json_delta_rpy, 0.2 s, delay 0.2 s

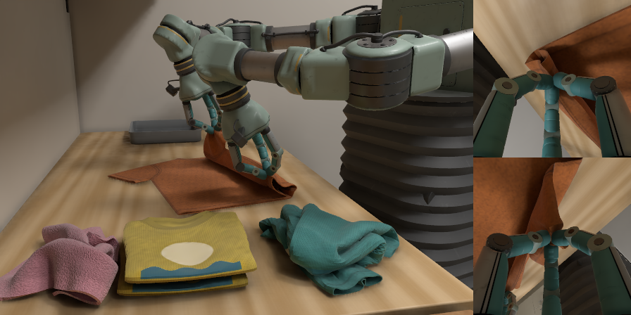R 452 -304 98, -39 3 -92, -92 7 39, 2, tips 0 -10 142, 7 3 141, -8 3 141. L 450 -48 52, -42 4 -90, 90 -7 -43, 0, tips 0 10 143, 5 -3 141, -6 -3 141. Base. Camera 865 676 289, -42 -87 -24, -90 43 0

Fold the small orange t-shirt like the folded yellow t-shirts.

{"right": {"position": {"x": 9.7, "y": 0.4, "z": -10.6}, "rotation": {"roll": -0.1, "pitch": 1.8, "yaw": 0.0}, "grip": 0.13}, "left": {"position": {"x": 7.1, "y": -0.5, "z": -2.4}, "grip": 0.15}}
